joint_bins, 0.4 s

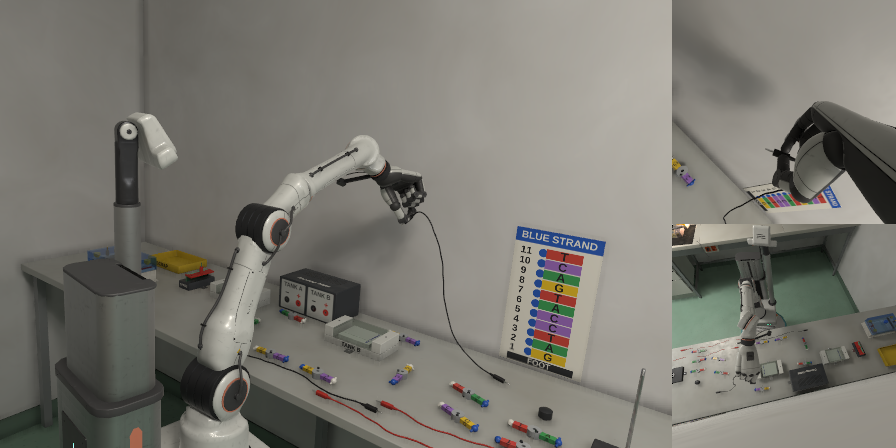R joints -9 15 58 -37 63 -26, 769 37 410, 32 -38 -87, 94 26 23, 0, tips 24 52 154, 26 78 156, 9 64 89, -14 61 79, -31 60 72. Torso joints 318. Base. Camera -521 -884 720, 71 68 -21, 70 -71 7

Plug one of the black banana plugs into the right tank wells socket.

97 82 183 73 127 168 0 128 128 128 128 128 128 128 128 128 128 128 128 128 128 128 128 128 128 128
